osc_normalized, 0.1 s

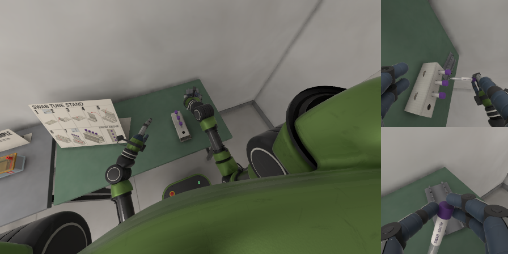R 587 -240 188, 74 -43 -51, -51 -86 -1, 12, tips 0 -16 145, 12 11 145, -12 16 147. L 443 75 225, 75 -48 -45, 17 -52 84, 93, tips 0 56 146, 12 -55 146, -12 -54 147. Base. Camera 90 -23 832, 42 -16 -89, -36 -93 0

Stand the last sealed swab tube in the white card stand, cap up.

[-0.093, 0.069, 0.034, -0.062, -0.061, 0.130, 1.00, 0.000, 0.000, 0.000, 0.000, 0.000, 0.000, 0.000, -0.001, -0.006, 0.000, 0.000, 0.000, 0.000, 0.000, 0.000, -0.47, 0.000, 0.000, 0.000, 0.000, 0.000, 0.000, 0.000, 0.000, 0.000, 0.000, 0.000, 0.000]
